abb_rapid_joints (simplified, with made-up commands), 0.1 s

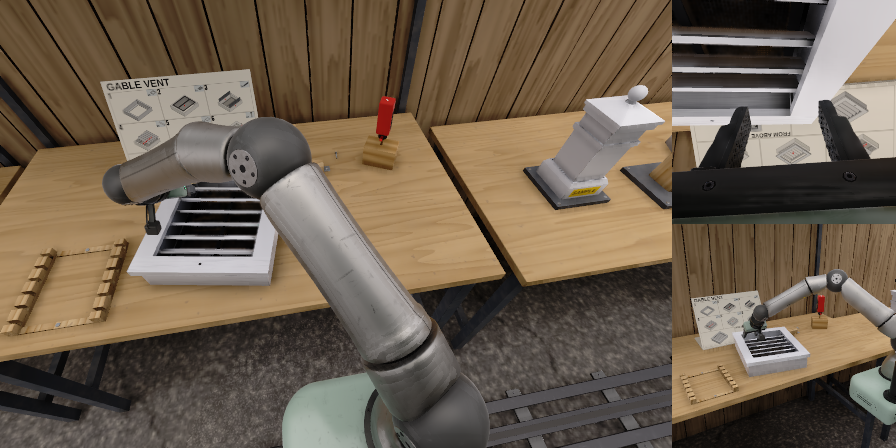R joints -28 52 30 76 102 -51 93, 627 444 131, 67 -2 -74, 1 100 -2, 56. Torso joints 511. Base. Camera 7 138 696, 62 -10 -78, -17 -99 0
MoveAbsJ [-28.2,51.5,29.7,76.2,102.1,-50.6,93.2], v10, fine, tool0;
g_MoveTo 56.5;
Set_torso [510.7];
Set_base [0.0,0.0,0.0];

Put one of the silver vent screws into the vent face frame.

MoveAbsJ [-16.3,46.0,33.8,86.0,103.4,-38.9,80.0], v500, fine, tool0;
Set_base [0.0,0.1,0.0];
